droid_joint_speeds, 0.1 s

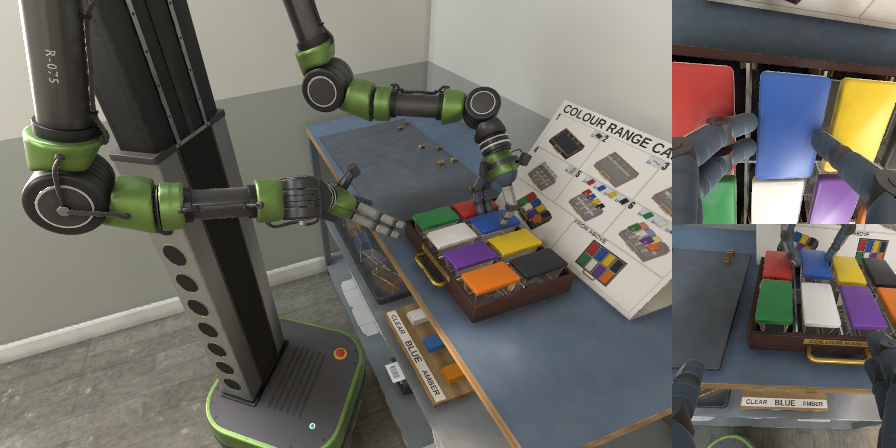R joints -37 -28 106 58 -47 31, 334 51 127, 68 48 -56, 65 -75 14, 126, tips 0 -75 145, 12 74 147, -12 74 147. L joints 2 8 81 42 -64 115, 570 159 91, 8 -10 -99, 61 -78 13, 44, tips 0 31 145, 12 -29 146, -12 -30 146. Torso joints 816. Base. Camera 513 -628 643, -31 73 -60, 94 33 -9

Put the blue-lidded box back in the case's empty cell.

[0.00, 0.00, 0.00, 0.00, 0.00, 0.00, 0.00, 0.000, 0.000, 0.000, 0.000, 0.000, 0.000, 0.000, 0.000, 0.000, 0.00, 0.00, 0.00, 0.00, 0.00, 0.00, 0.60, 0.000, 0.000, 0.000, 0.000, -0.016, 0.000, 0.000, 0.000, 0.000, 0.000, 0.000, 0.000, 0.00]
